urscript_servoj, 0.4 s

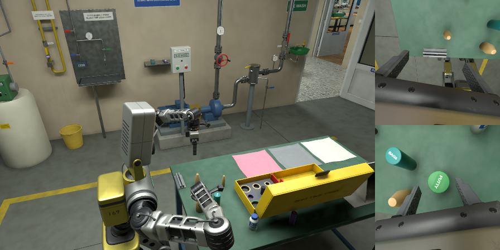R joints 115 43 -113 135 -109 67 81, 386 -108 93, 43 13 -89, 28 -96 0, 71. L joints 115 51 -84 104 -67 110 46, 391 221 252, 0 0 -100, -21 -98 0, 110. Torso joints 366. Base. Camera 27 -861 1037, 26 83 -49, 95 -30 -2
servoj([2.0005, 0.7468, -1.9757, 2.3574, -1.9011, 1.1611, 1.4084]) # right
rq_move(91) # right
servoj([2.0063, 0.8837, -1.4734, 1.8192, -1.1760, 1.9136, 0.8047]) # left
rq_move(0) # left
set_torso([0.366])
set_base([0.000, 0.000, 0.0000])

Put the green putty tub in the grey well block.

servoj([1.9173, 0.7170, -2.0369, 2.3204, -2.0302, 1.1178, 1.4476]) # right
rq_move(98) # right
servoj([2.0043, 0.8856, -1.4743, 1.8226, -1.1777, 1.9110, 0.8051]) # left
set_torso([0.367])
